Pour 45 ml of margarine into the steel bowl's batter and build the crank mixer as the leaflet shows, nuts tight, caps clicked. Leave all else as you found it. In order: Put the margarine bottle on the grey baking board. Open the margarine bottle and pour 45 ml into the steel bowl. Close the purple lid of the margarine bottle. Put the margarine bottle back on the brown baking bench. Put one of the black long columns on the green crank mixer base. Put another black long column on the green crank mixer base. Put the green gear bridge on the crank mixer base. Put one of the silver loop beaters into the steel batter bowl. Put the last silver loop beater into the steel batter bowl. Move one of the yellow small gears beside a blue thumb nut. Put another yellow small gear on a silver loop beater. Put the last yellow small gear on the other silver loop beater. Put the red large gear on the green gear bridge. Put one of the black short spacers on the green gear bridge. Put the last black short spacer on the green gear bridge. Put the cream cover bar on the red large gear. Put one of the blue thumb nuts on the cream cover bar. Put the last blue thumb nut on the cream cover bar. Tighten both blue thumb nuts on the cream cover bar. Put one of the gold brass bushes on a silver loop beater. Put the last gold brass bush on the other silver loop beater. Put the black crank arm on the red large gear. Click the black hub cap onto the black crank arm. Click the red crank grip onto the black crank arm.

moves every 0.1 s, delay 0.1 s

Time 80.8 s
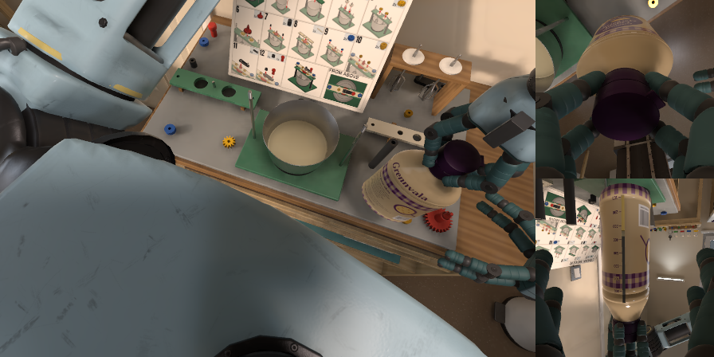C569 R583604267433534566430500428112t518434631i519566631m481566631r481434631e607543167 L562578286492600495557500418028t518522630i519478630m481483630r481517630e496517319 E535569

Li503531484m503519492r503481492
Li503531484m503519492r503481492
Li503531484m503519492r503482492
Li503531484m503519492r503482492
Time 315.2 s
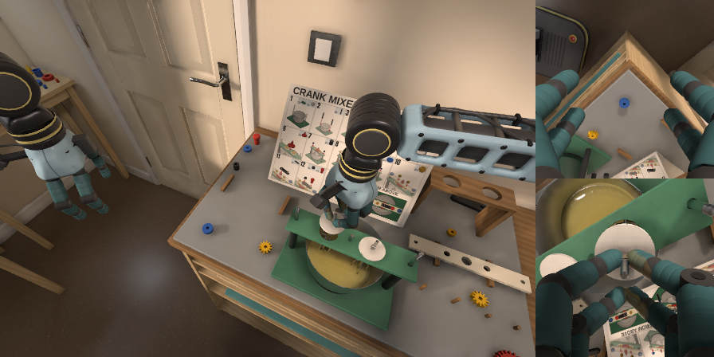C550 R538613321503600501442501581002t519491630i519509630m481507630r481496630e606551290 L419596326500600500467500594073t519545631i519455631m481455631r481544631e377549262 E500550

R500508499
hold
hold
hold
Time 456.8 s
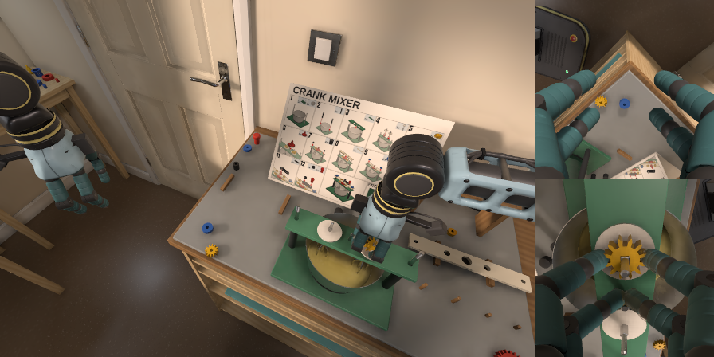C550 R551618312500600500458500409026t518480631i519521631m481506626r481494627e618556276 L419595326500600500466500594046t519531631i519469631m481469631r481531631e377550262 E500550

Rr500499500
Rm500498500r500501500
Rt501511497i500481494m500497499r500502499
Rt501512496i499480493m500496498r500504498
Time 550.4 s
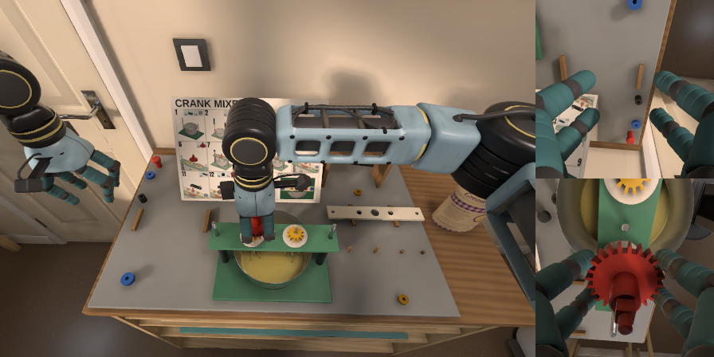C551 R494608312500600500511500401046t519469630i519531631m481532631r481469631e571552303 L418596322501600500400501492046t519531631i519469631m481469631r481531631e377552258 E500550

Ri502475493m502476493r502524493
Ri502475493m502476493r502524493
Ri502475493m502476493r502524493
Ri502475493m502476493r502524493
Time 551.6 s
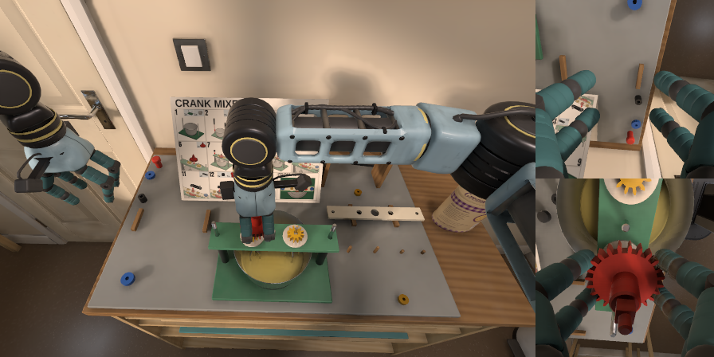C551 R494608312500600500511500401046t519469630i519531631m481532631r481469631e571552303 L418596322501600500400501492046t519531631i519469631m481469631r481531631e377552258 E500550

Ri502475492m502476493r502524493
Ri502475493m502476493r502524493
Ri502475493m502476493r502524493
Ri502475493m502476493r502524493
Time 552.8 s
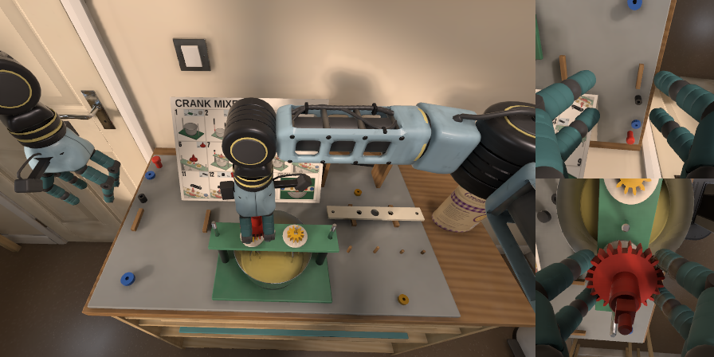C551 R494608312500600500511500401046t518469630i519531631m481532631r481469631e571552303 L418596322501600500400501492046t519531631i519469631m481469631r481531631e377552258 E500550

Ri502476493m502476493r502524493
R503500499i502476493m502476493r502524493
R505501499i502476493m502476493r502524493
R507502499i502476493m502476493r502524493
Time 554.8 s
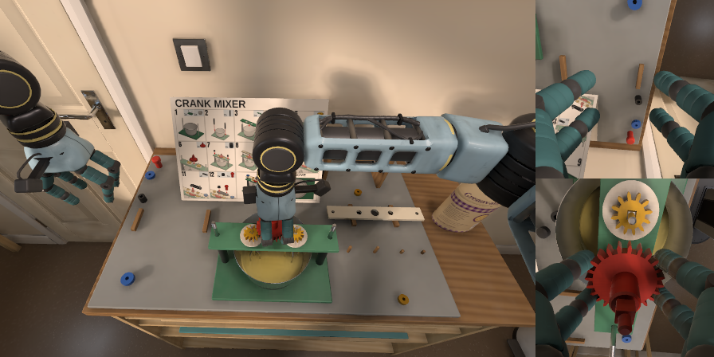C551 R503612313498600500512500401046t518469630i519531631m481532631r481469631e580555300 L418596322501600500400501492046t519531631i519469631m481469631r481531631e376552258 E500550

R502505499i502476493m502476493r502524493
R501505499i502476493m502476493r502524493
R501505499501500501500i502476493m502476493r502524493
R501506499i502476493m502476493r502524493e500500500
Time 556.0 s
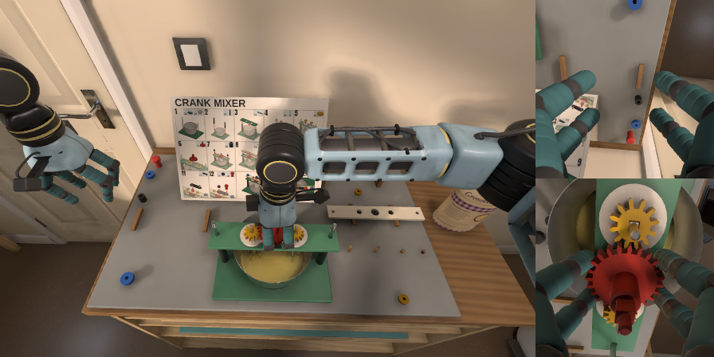C551 R503619313498600500512500401046t518469630i519531631m481532631r481469631e580557300 L418595322501600500400501492046t519531631i519469631m481469631r481531631e377551258 E500550

Ri502475493m502476493r502524493
Ri502476493m502476493r502524493
Ri502476493m502476493r502524493
Ri502476493m502476493r502524493
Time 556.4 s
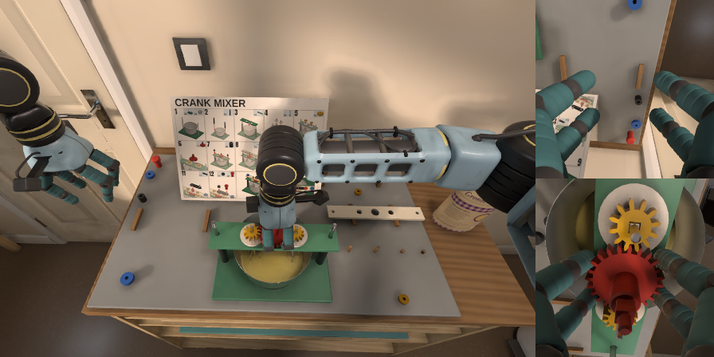C551 R503619313498600500512500401046t518469630i519531631m481532631r481469631e580557300 L418595322501600500400501492046t519531631i519469631m481469631r481531631e377551258 E500550

Ri502476493m502476493r502524493
Ri502476493m502476493r502524493
Ri502475493m502476493r502524493
Ri502475493m502476493r502524493
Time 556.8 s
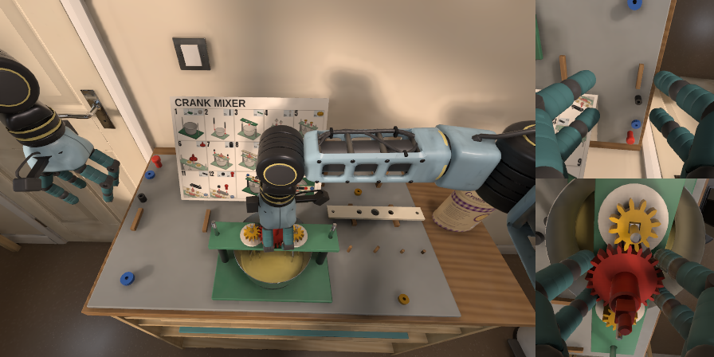C551 R503619313498600500512500401046t518469630i519531631m481532631r481469631e580557300 L418595322501600500400501492046t519531631i519469631m481469631r481531631e377551258 E500550

Ri502476493m502476493r502524493
Ri502476493m502476493r502524493
Ri502476493m502476493r502524493
Ri502475493m502476493r502524493
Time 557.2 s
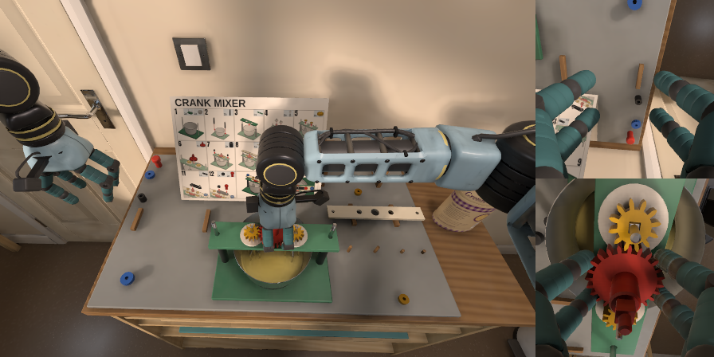C551 R503619313498600500512500401046t518469630i519531631m481532631r481469631e580557300 L418595322501600500400501492046t519531631i519469631m481469631r481531631e377551258 E500550

Ri502475493m502476493r502524493
Ri502476493m502476493r502524493
Ri502476493m502476493r502524493
Ri502476493m502476493r502524493
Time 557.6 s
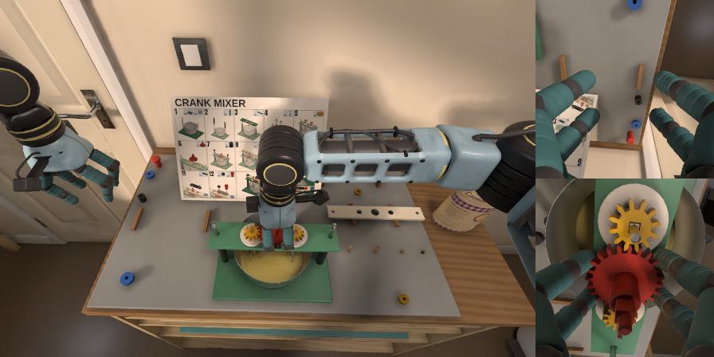C551 R503619313498600500512500401046t518469630i519531631m481532631r481469631e580557300 L418595322501600500400501492046t519531631i519469631m481469631r481531631e377551258 E500550

Ri502475493m502476493r502524493
Ri502475493m502476493r502524493
Ri502476493m502476493r502524493
Ri502476493m502476493r502524493
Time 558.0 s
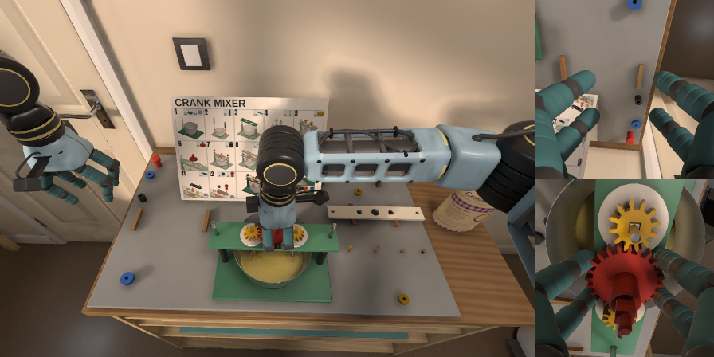C551 R503619313498600500512500401046t518469630i519531631m481532631r481469631e580557300 L418595322501600500400501492046t519531631i519469631m481469631r481531631e377551258 E500550

Ri502476493m502476493r502524493
Ri502475493m502476493r502524493
Rt500514498i502475493m502476493r502524493
Ri502476493m502476493r502524493
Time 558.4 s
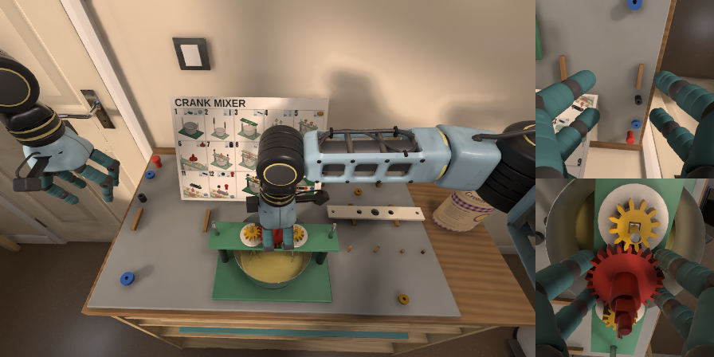C551 R503619313498600500512500401046t518469631i519531631m481531631r481469631e580557300 L418595322501600500400501492046t519531631i519469631m481469631r481531631e377551258 E500550

Ri502476493m502476493r502524493
Ri502476493m502476493r502524493
Ri502476493m502476493r502524493
Ri502476493m502476493r502524493
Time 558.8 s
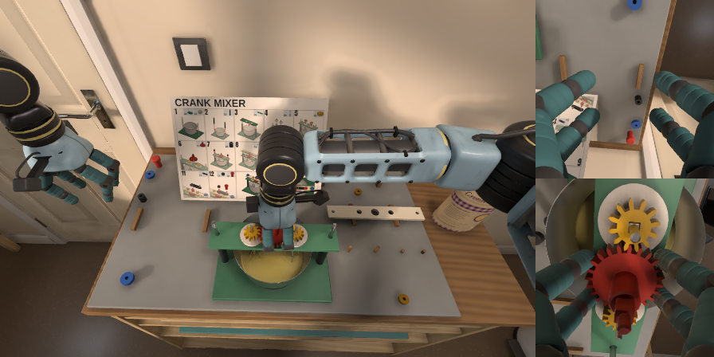C551 R503619313498600500512500401046t518469631i519531631m481531631r481469631e580557300 L418595322501600500400501492046t519531631i519469631m481469631r481531631e377551258 E500550

Ri502476493m502476493r502524493
Ri502476493m502476493r502524493
Ri502476493m502476493r502524493
Ri502476493m502476493r502524493
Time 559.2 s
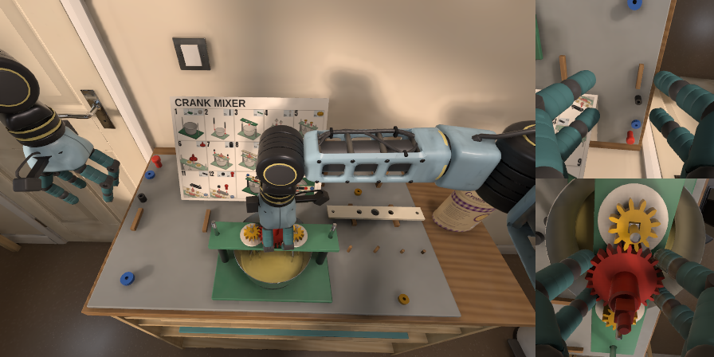C551 R503619313498600500512500401046t518469631i519531631m481531631r481469631e580557300 L418595322501600500400501492046t519531631i519469631m481469631r481531631e377551258 E500550

Ri502476493m502476493r502524493
Ri502476493m502476493r502524493
Ri502476493m502476493r502524493
Ri502476493m502476493r502524493
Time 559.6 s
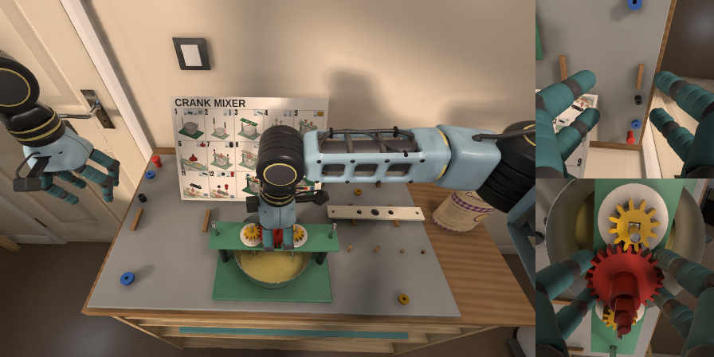C551 R503619313498600500512500401046t518469631i519531631m481531631r481469631e580557300 L418595322501600500400501492046t519531631i519469631m481469631r481531631e377551258 E500550

Ri502476493m502476493r502524493
Ri502476493m502476493r502524493
Ri502476493m502476493r502524493
Ri502476493m502476493r502524493
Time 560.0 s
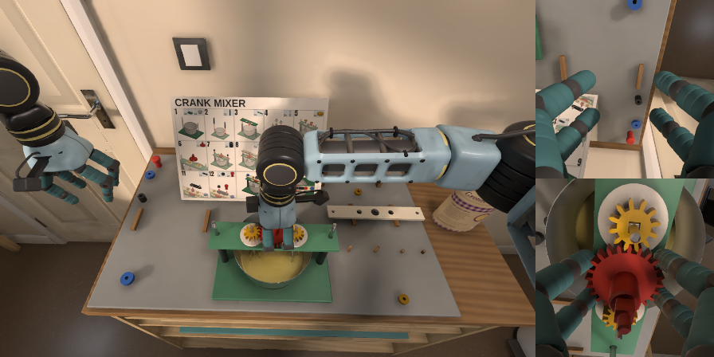C551 R503619313498600500512500401046t518469631i519531631m481531631r481469631e580557300 L418595322501600500400501492046t519531631i519469631m481469631r481531631e377551258 E500550

Ri502476493m502476493r502524493
Ri502476493m502476493r502524493
Ri502476493m502476493r502524493
Ri502476493m502476493r502524493
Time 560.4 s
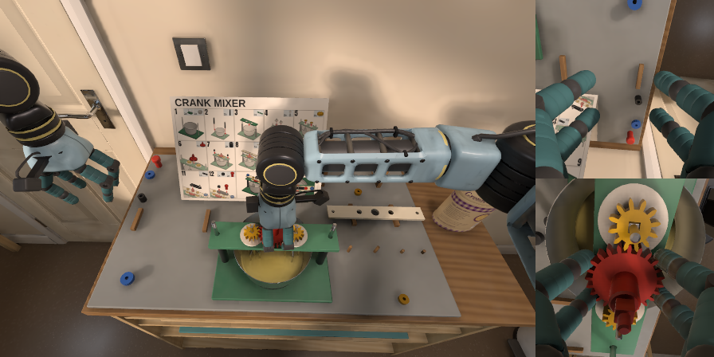C551 R503619313498600500512500401046t518469631i519531631m481531631r481469631e580557300 L418595322501600500400501492046t519531631i519469631m481469631r481531631e377551258 E500550

Rt500515497i502476493m502476493r502524493
Ri502476493m502476493r502524493
Ri502476493m502476493r502524493
Ri502476493m502476493r502524493
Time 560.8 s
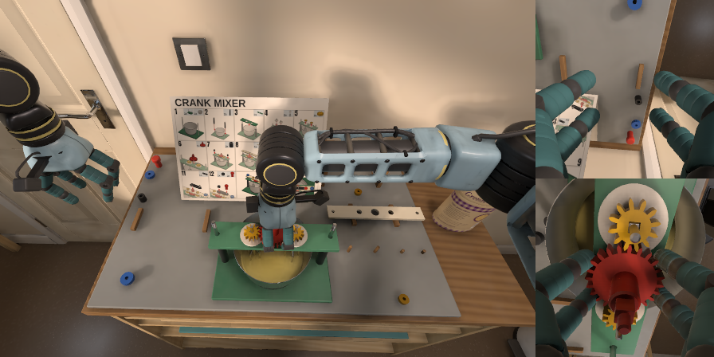C551 R503619313498600500512500401046t519469631i519531631m481531631r481469631e580557300 L418595322501600500400501492046t519531631i519469631m481469631r481531631e377551258 E500550

Ri502476493m502476493r502524493
Ri502476493m502476493r502524493
Ri502476493m502476493r502524493
Ri502476493m502476493r502524493
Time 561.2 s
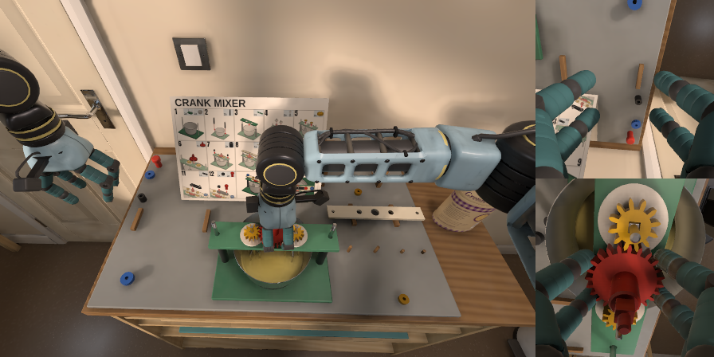C551 R503619313498600500512500401046t519469631i519531631m481531631r481469631e580557300 L418595322501600500400501492046t519531631i519469631m481469631r481531631e377551258 E500550

Ri502476493m502476493r502524493
Ri502476493m502476493r502524493
Ri502476493m502476493r502524493
Ri502476493m502476493r502524493
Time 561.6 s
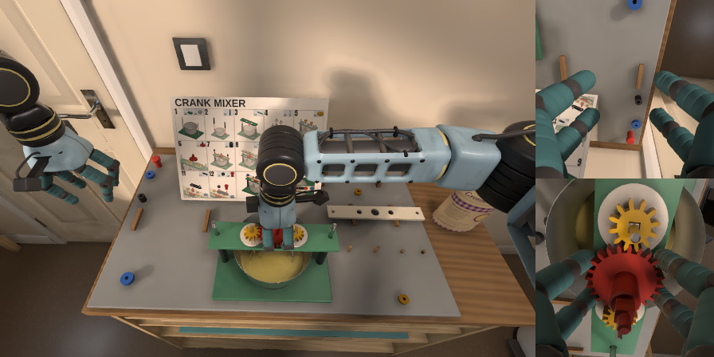C551 R503619313498600500512500401046t519469631i519531631m481531631r481469631e580557300 L418595322501600500400501492046t519531631i519469631m481469631r481531631e377551258 E500550

Ri502476493m502476493r502524493
Ri502476493m502476493r502524493
Ri502476493m502476493r502524493
Ri502476493m502476493r502524493
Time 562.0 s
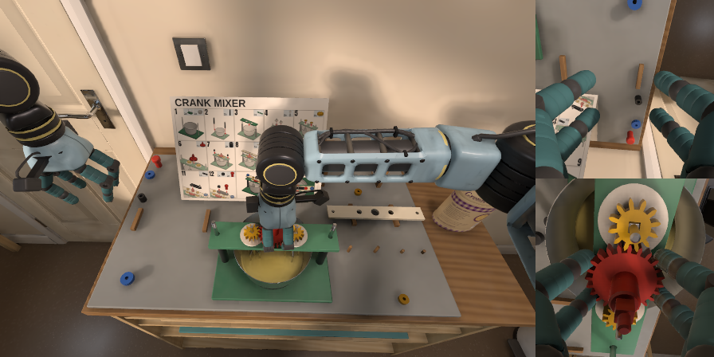C551 R503619313498600500512500401046t519469631i519531631m481531631r481469631e580557300 L418595322501600500400501492046t519531631i519469631m481469631r481531631e377551258 E500550

Ri502476493m502476493r502524493
Ri502476493m502476493r502524493
Ri502476493m502476493r502524493
Ri502476493m502476493r502524493
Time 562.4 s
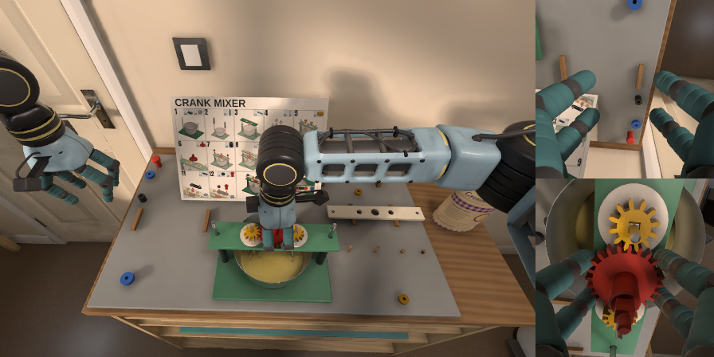C551 R503619313498600500512500401046t519469631i519531631m481531631r481469631e580557300 L418595322501600500400501492046t519531631i519469631m481469631r481531631e377551258 E500550

Ri502476493m502476493r502524493
Ri502476493m502476493r502524493
Ri502476493m502476493r502524493
Ri502476493m502476493r502524493
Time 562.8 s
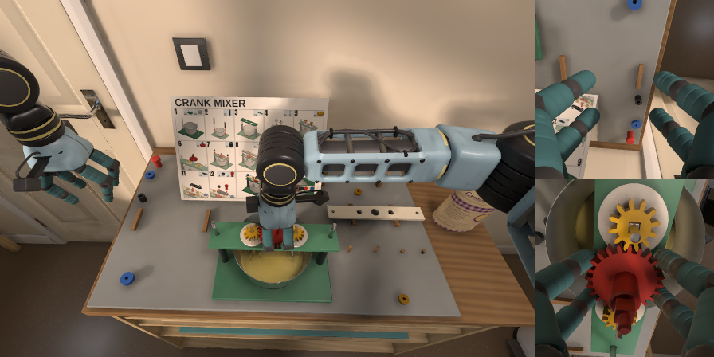C551 R503619313498600500512500401046t519469631i519531631m481531631r481469631e580557300 L418595322501600500400501492046t519531631i519469631m481469631r481531631e377551258 E500550

Ri502476493m502476493r502524493
Ri502476493m502476493r502524493
Ri502476493m502476493r502524493
Ri502476493m502476493r502524493
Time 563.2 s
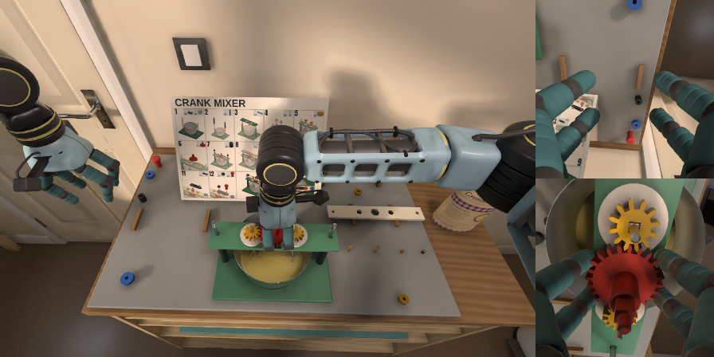C551 R503619313498600500512500401046t519469631i519531631m481531631r481469631e580557300 L418595322501600500400501492046t519531631i519469631m481469631r481531631e377551258 E500550

Ri502476493m502476493r502524493
Ri502476493m502476493r502524493
Ri502476493m502476493r502524493
Ri502476493m502476493r502524493
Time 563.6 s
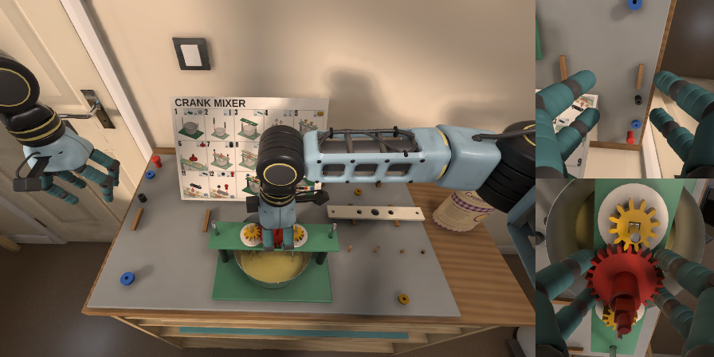C551 R503619313498600500512500401046t519469631i519531631m481531631r481469631e580557300 L418595322501600500400501492046t519531631i519469631m481469631r481531631e377551258 E500550

Ri502476493m502476493r502524493
Ri502476493m502476493r502524493
Ri502476493m502476493r502524493
Ri502476493m502476493r502524493
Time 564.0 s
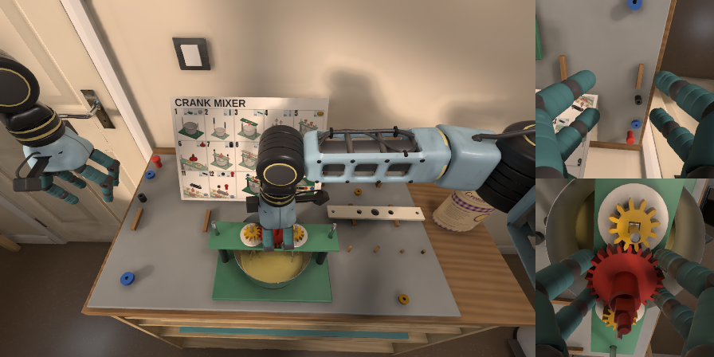C551 R503619313498600500512500401046t519469631i519531631m481531631r481469631e580557300 L418595322501600500400501492046t519531631i519469631m481469631r481531631e377551258 E500550

Rt499515497i502476493m502476493r502524493
Ri502476493m502476493r502524493
Ri502476493m502476493r502524493
Ri502476493m502476493r502524493
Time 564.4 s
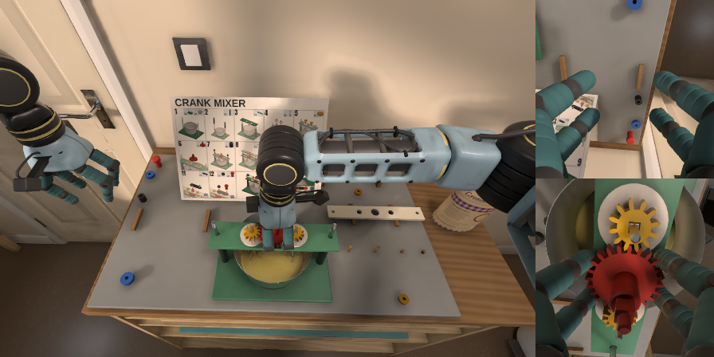C551 R503619313498600500512500401046t518469631i519531631m481531631r481469631e580557300 L418595322501600500400501492046t519531631i519469631m481469631r481531631e377551258 E500550

Ri502476493m502476493r502524493
Ri502476493m502476493r502524493
Ri502476493m502476493r502524493
Ri502476493m502476493r502524493
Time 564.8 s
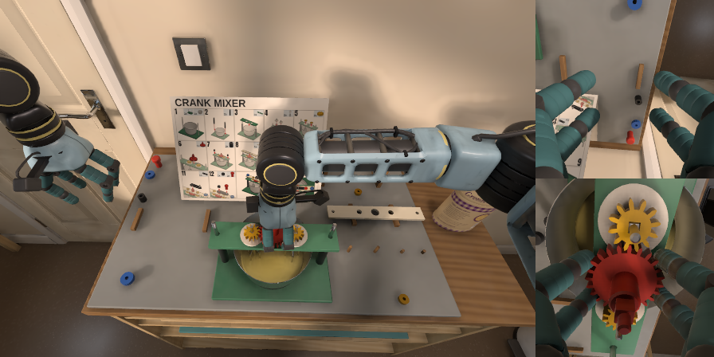C551 R503619313498600500512500401046t518469631i519531631m481531631r481469631e580557300 L418595322501600500400501492046t519531631i519469631m481469631r481531631e377551258 E500550

Ri502476493m502476493r502524493
Ri502476493m502476493r502524493
Ri502476493m502476493r502524493
Ri502476493m502476493r502524493
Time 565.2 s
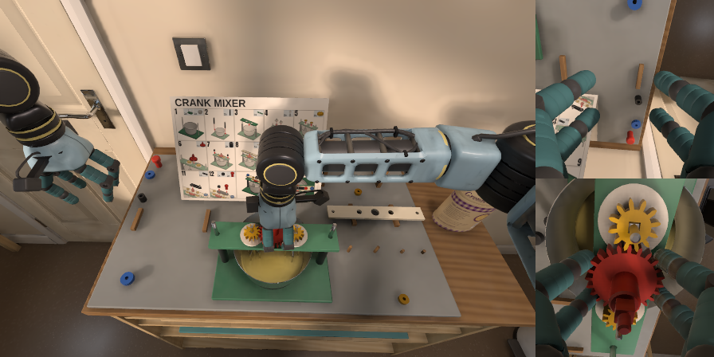C551 R503619313498600500512500401046t518469631i519531631m481531631r481469631e580557300 L418595322501600500400501492046t519531631i519469631m481469631r481531631e377551258 E500550

Ri502476493m502476493r502524493
Ri502476493m502476493r502524493
Ri502476493m502476493r502524493
Ri502476493m502476493r502524493
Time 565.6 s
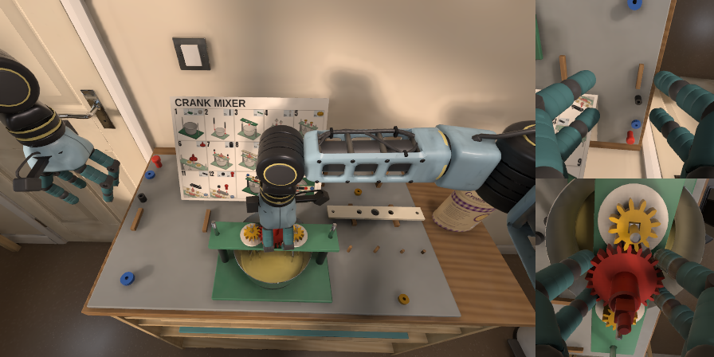C551 R503619313498600500512500401046t518469631i519531631m481531631r481469631e580557300 L418595322501600500400501492046t519531631i519469631m481469631r481531631e377551258 E500550

Ri502476493m502476493r502524493
Ri502476493m502476493r502524493
Ri502476493m502476493r502524493
Ri502476493m502476493r502524493
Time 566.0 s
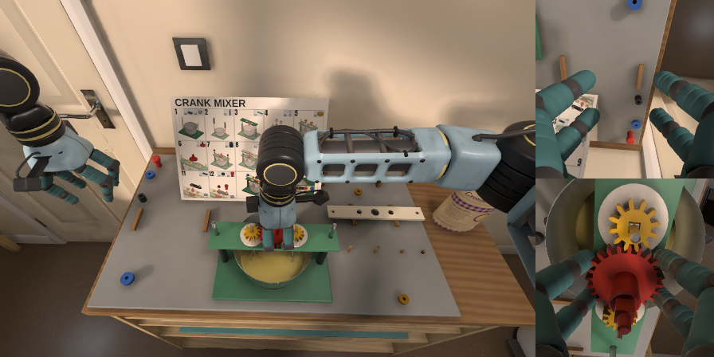C551 R503619313498600500512500401046t518469631i519531631m481531631r481469631e580557300 L418595322501600500400501492046t519531631i519469631m481469631r481531631e377551258 E500550

Ri502476493m502476493r502524493
Ri502476493m502476493r502524493
Ri502476493m502476493r502524493
Ri502476493m502476493r502524493
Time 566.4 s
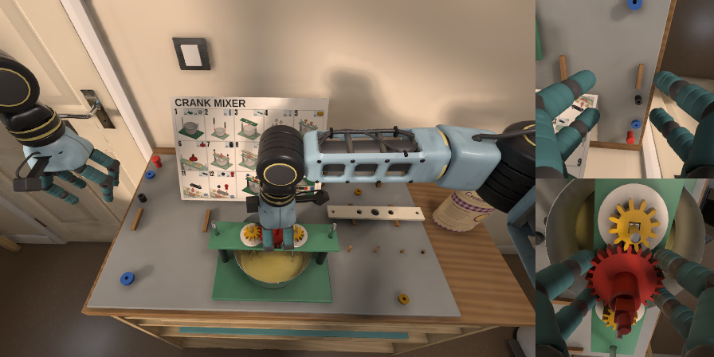C551 R503619313498600500512500401046t518469631i519531631m481531631r481469631e580557300 L418595322501600500400501492046t519531631i519469631m481469631r481531631e377551258 E500550

Ri502476493m502476493r502524493
Ri502476493m502476493r502524493
Ri502476493m502476493r502524493
Ri502476493m502476493r502524493
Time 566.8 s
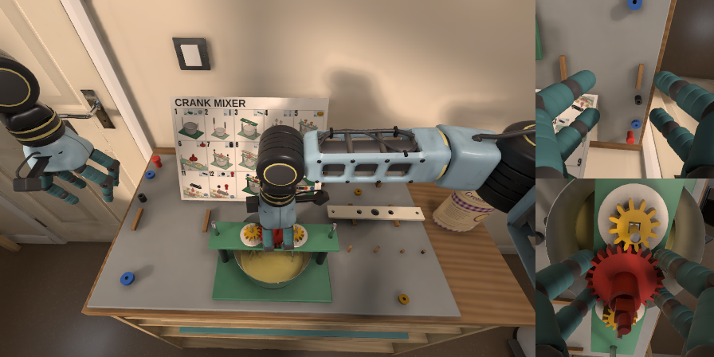C551 R503619313498600500512500401046t518469631i519531631m481531631r481469631e580557300 L418595322501600500400501492046t519531631i519469631m481469631r481531631e377551258 E500550

Ri502476493m502476493r502524493
Ri502476493m502476493r502524493
Ri502476493m502476493r502524493
Ri502476493m502476493r502524493
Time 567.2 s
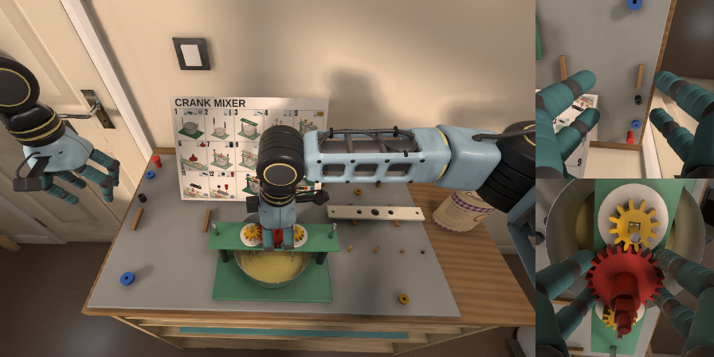C551 R503619313498600500512500401046t518469631i519531631m481531631r481469631e580557300 L418595322501600500400501492046t519531631i519469631m481469631r481531631e377551258 E500550

Ri502476493m502476493r502524493
Ri502476493m502476493r502524493
Ri502476493m502476493r502524493
Ri502476493m502476493r502524493
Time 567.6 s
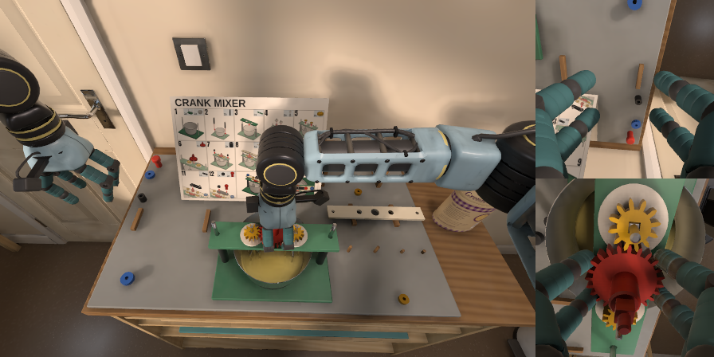C551 R503619313498600500512500401046t518469631i519531631m481531631r481469631e580557300 L418595322501600500400501492046t519531631i519469631m481469631r481531631e377551258 E500550

Ri502476493m502476493r502524493
Ri502476493m502476493r502524493
Ri502476493m502476493r502524493
Ri502476493m502476493r502524493
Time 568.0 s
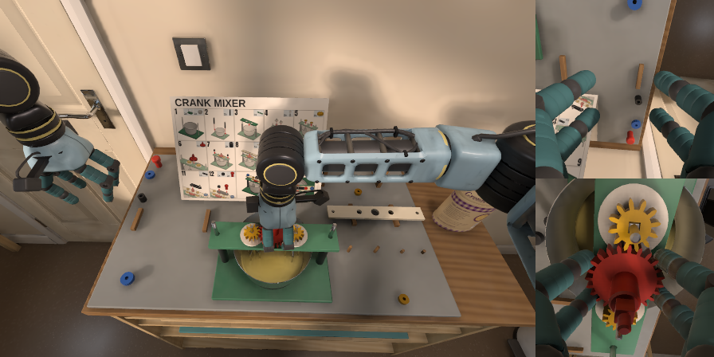C551 R503619313498600500512500401046t518469631i519531631m481531631r481469631e580557300 L418595322501600500400501492046t519531631i519469631m481469631r481531631e377551258 E500550

Ri502476493m502476493r502524493
Ri502476493m502476493r502524493
Ri502476493m502476493r502524493
Ri502476493m502476493r502524493
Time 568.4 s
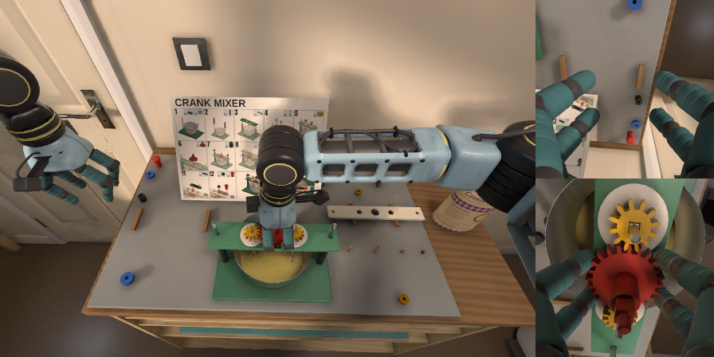C551 R503619313498600500512500401046t518469631i519531631m481531631r481469631e580557300 L418595322501600500400501492046t519531631i519469631m481469631r481531631e377551258 E500550

Ri502476493m502476493r502524493
Ri502476493m502476493r502524493
Ri502476493m502476493r502524493
Ri502476493m502476493r502524493
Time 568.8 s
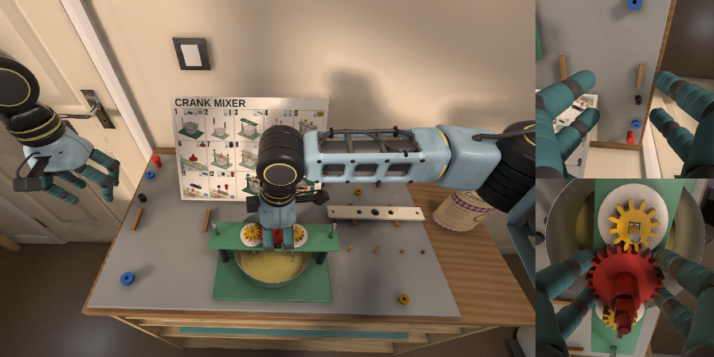C551 R503619313498600500512500401046t518469631i519531631m481531631r481469631e580557300 L418595322501600500400501492046t519531631i519469631m481469631r481531631e377551258 E500550

Ri502476493m502476493r502524493
Ri502476493m502476493r502524493
Ri502476493m502476493r502524493
Ri502476493m502476493r502524493
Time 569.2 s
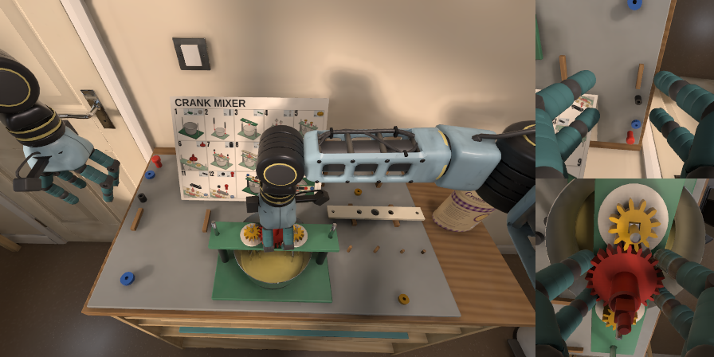C551 R503619313498600500512500401046t518469631i519531631m481531631r481469631e580557300 L418595322501600500400501492046t519531631i519469631m481469631r481531631e377551258 E500550

Ri502476493m502476493r502524493
Ri502476493m502476493r502524493
Ri502476493m502476493r502524493
Ri502476493m502476493r502524493
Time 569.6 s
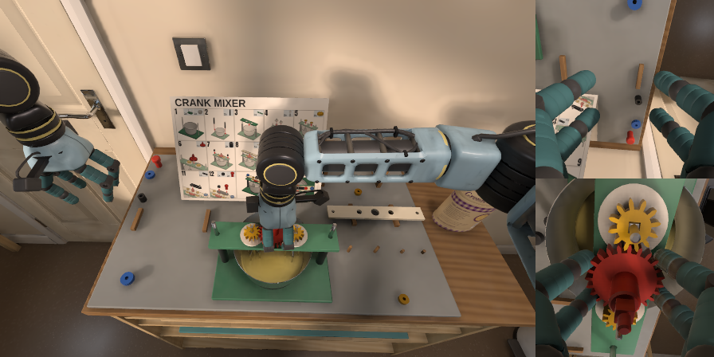C551 R503619313498600500512500401046t518469631i519531631m481531631r481469631e580557300 L418595322501600500400501492046t519531631i519469631m481469631r481531631e377551258 E500550

Ri502476493m502476493r502524493
Ri502476493m502476493r502524493
Rt500509499i501485497m501485497r501515497 Lt500499500i500502500m500502500r500498500
Rt500502500i500497500m500498500r500503500 Lt500494499i500510498m500510498r500490498
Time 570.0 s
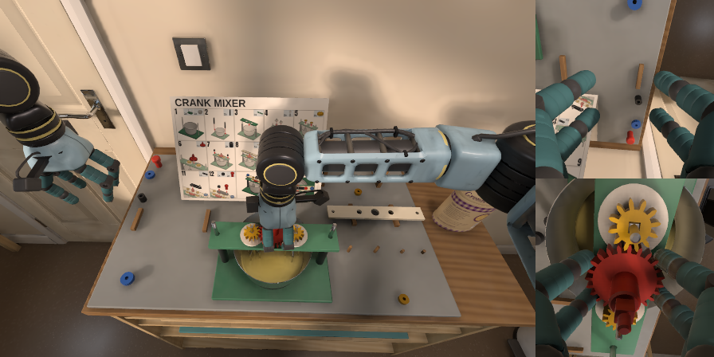C551 R503619313498600500512500401046t518469631i519531631m481531631r481469631e580557300 L418595322501600500400501492046t519531631i519469631m481469631r481531631e377551258 E500550

Rt500498500i500502500m500502500r500498500 Lt500498500i500503500m500502500r500497500
Rt500496500i500504500m500504500r500497500 Lt500492499i500512498m500512498r500488498
Rt500492500i500507500m500507500r500492500 Lt500500501i500498501m500497501r500503501
Rt500492500i500508500m500508500r500492500
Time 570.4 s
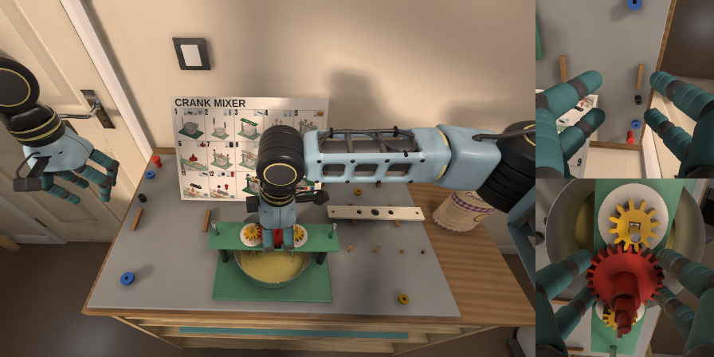C551 R503619313498600500512500401056t518464631i519536631m481536631r481465631e580557300 L418595322501600500400501492031t519525630i519477630m481478630r481522630e377551258 E500550

Ri500506500m500506500 Lr500506501
Rt500498500i500502500m500502500r500497500 Lm500497501
L501501500t500501500
Rt500501500 L499505505501500500500
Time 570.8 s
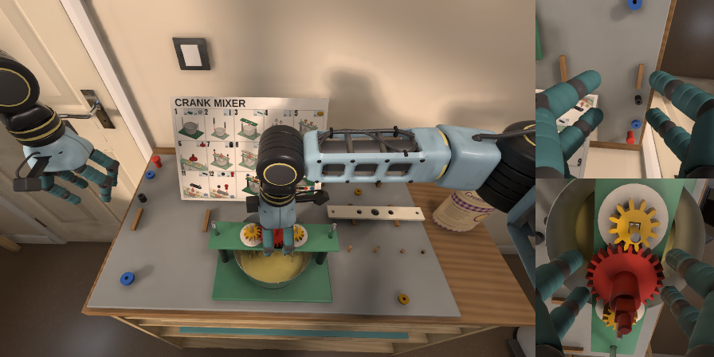C551 R503619313498600500512500401066t518459631i519541631m481541631r481459631e580557300 L418595322501600500400501492039t519528631i519473631m481472631r481528631e377551258 E500550

L497511510502501501500
L496516514503501501500
R501495499 L495519518504502501500
R501482499 L494521520505502500500
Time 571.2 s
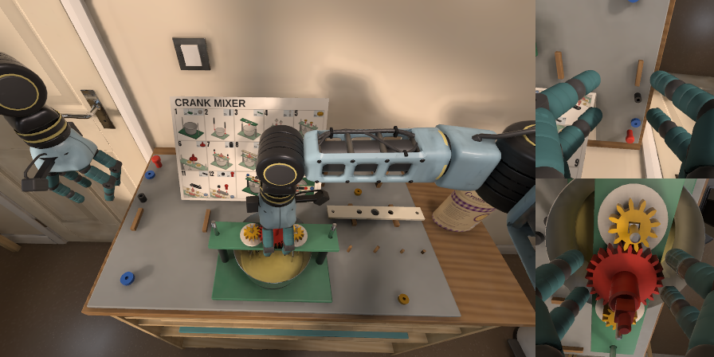C551 R503619313498600500512500401065t518459631i519541631m481541631r481459631e580557300 L416599326500600502400500493039t519528631i519473631m481472631r481528631e377553260 E500550

R502467499 L493523521505502500500
R504454499 L493524521505501500500e504503510
R513453499500502500500 L493525522505501501500
R531464502500505500500 L493524522505502501500
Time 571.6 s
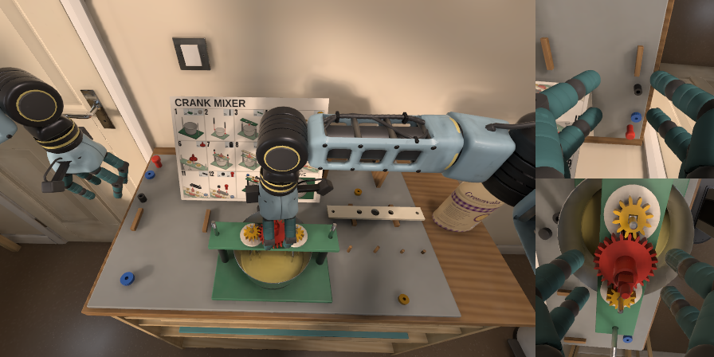C551 R504605313497600500511501401065t518459631i519541631m481541631r481459631e582551300 L413609335500600508400501495039t519528631i519473631m481472631r481528631e378554263 E500550

R547479504500508499500 L494524522505502501500
R558490505499509499500e545495477 L494524522505502500500
R561494505499510499500e545497473 L494524523505502500500
R561496505499510499500e545498469 L493524523506502500500
